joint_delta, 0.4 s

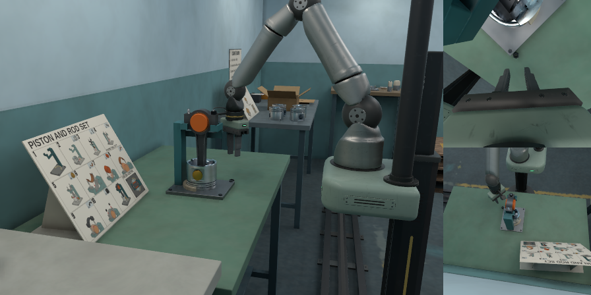R joints 17 26 5 120 -3 34 -60, 461 -94 895, 0 0 -100, 78 -63 -1, 31. Torso joints 522. Camera 128 1315 1269, 25 -94 -24, -96 -26 1

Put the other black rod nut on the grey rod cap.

R548576566503398429288500
